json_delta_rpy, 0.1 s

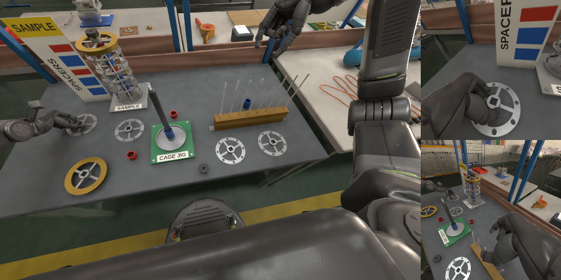R 476 -237 347, -26 43 -86, 87 50 -1, 28, tips 15 17 124, 15 77 126, 6 44 74, -10 40 66, -21 39 59. L 606 484 15, 26 -43 -86, -85 -52 0, 17, tips 16 -23 124, 15 -65 125, 7 -44 69, -10 -40 61, -21 -40 55. Base. Head -11 53. Camera 124 -13 539, 48 -11 -87, -19 -98 2

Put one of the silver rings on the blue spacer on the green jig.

{"left": {"position": {"x": 0.1, "y": -0.3, "z": 5.3}, "grip": 0.02, "thumb": {"thumb_x": 0.3, "thumb_y": 1.1, "thumb_z": 0.4}, "middle": {"middle_x": 0.0, "middle_y": 0.0, "middle_z": -0.9}}}
